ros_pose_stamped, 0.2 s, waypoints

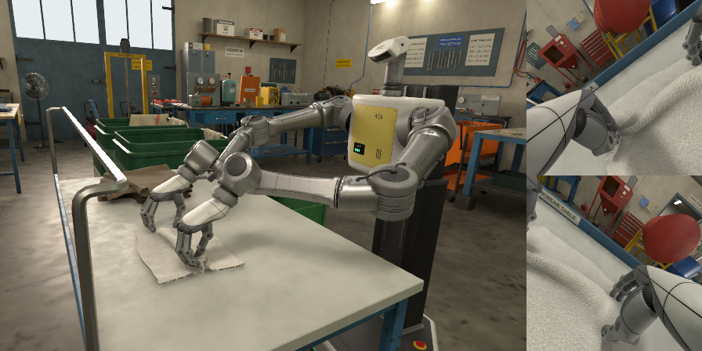R 855 11 821, 9 1 -100, 98 16 9, 51, tips 13 17 134, 25 84 135, 7 85 135, -12 85 131. L 818 233 827, 3 0 -100, -99 -16 -3, 2, tips 18 -45 132, 18 -63 136, 5 -61 135, -11 -56 131. Base. Camera 983 970 1236, -40 -88 -26, -91 40 4
right_pose: {position: {x: 0.8546, y: 0.0113, z: 0.8210}, orientation: {x: 0.648, y: 0.760, z: 0.035, w: 0.031}}
right_gripper: {position: 0.0513}
right_thumb: {thumb_x: 0.0131, thumb_y: 0.0171, thumb_z: 0.1339}
right_index: {index_x: 0.0250, index_y: 0.0844, index_z: 0.1355}
right_middle: {middle_x: 0.0068, middle_y: 0.0847, middle_z: 0.1355}
right_ring: {ring_x: -0.0117, ring_y: 0.0849, ring_z: 0.1313}
left_pose: {position: {x: 0.8176, y: 0.2334, z: 0.8270}, orientation: {x: -0.761, y: 0.648, z: -0.011, w: 0.011}}
left_gripper: {position: 0.0016}
left_thumb: {thumb_x: 0.0177, thumb_y: -0.0445, thumb_z: 0.1324}
left_index: {index_x: 0.0177, index_y: -0.0633, index_z: 0.1357}
left_middle: {middle_x: 0.0051, middle_y: -0.0614, middle_z: 0.1353}
left_ring: {ring_x: -0.0109, ring_y: -0.0558, ring_z: 0.1315}
base: {forward: 0.0000, left: 0.0000, turn_left: 0.000}

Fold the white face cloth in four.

right_pose: {position: {x: 0.8528, y: 0.0116, z: 0.8189}, orientation: {x: 0.648, y: 0.760, z: 0.040, w: 0.034}}
right_gripper: {position: 0.0376}
right_thumb: {thumb_x: 0.0141, thumb_y: 0.0311, thumb_z: 0.1319}
right_index: {index_x: 0.0240, index_y: 0.0764, index_z: 0.1345}
right_middle: {middle_x: 0.0068, middle_y: 0.0807, middle_z: 0.1345}
right_ring: {ring_x: -0.0117, ring_y: 0.0789, ring_z: 0.1313}
left_pose: {position: {x: 0.8178, y: 0.2333, z: 0.8268}, orientation: {x: -0.762, y: 0.648, z: -0.010, w: 0.011}}
left_gripper: {position: 0.0000}
left_thumb: {thumb_x: 0.0217, thumb_y: -0.0756, thumb_z: 0.1163}
left_index: {index_x: 0.0212, index_y: -0.0403, index_z: 0.1259}
left_middle: {middle_x: 0.0058, middle_y: -0.0511, middle_z: 0.1303}
left_ring: {ring_x: -0.0109, ring_y: -0.0561, ring_z: 0.1314}
base: {forward: 0.0000, left: -0.0002, turn_left: 0.000}
